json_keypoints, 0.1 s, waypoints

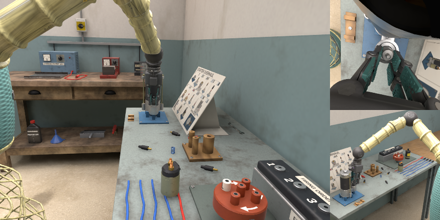R 784 -113 116, 8 12 -99, 84 -54 0, 22. Base. Camera 242 -1064 392, 52 81 -29, 85 -53 3
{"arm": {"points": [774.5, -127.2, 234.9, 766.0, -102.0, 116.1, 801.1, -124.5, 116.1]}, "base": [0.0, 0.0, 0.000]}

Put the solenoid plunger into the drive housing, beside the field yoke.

{"arm": {"points": [774.8, -126.6, 231.6, 775.5, -107.2, 112.8, 792.5, -118.1, 112.8]}, "base": [0.0, 0.0, 0.001]}
